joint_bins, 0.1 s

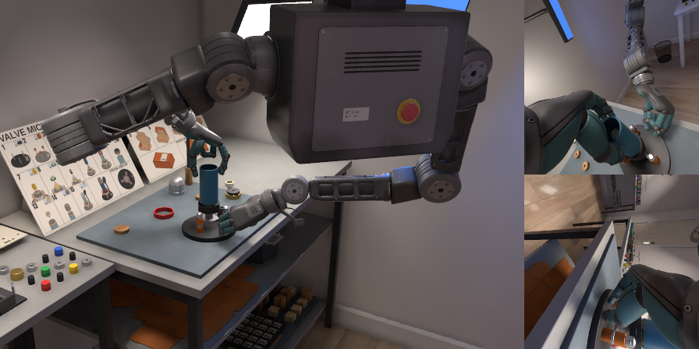R joints 16 16 -70 94 37 -25 -81, 358 167 37, 67 40 -62, -50 87 2, 5, tips 14 33 124, 15 61 125, 6 44 74, -10 40 66. L joints 27 62 -43 116 88 -63 -45, 417 203 188, -1 1 -100, -15 99 1, 55, tips 15 -12 124, 24 -82 125, 6 -82 125, -10 -40 65. Torso joints 502. Base. Camera -975 498 738, 89 -28 -37, -29 -96 3

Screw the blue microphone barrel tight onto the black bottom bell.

128 128 128 128 128 128 128 15 128 128 128 128 128 128 128 128 128 128 128 128 110 128 141 140 93 133 179 147 128 128 128 128 128 128 128 128 128 128 128 128 128 128 128 128
